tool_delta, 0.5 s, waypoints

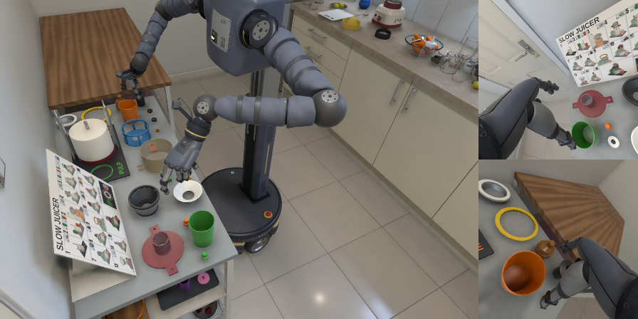R -505 849 1335, 0 100 0, -78 0 63, 96, tips 15 -12 123, 24 105 124, 6 106 125, -10 40 66, -22 39 60. L -146 666 608, 0 100 0, 63 0 77, 96, tips 15 12 123, 24 -105 124, 6 -106 125, -10 -40 66, -21 -39 60. Base. Camera 1718, 3 69 72, 100 -4 0

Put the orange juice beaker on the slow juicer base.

R499500500500500500500t500500500i500500500m499500500r500500500l500500500 L501500500500500500500t500500500i500500500m500500500r500500500l500500500 B500500560
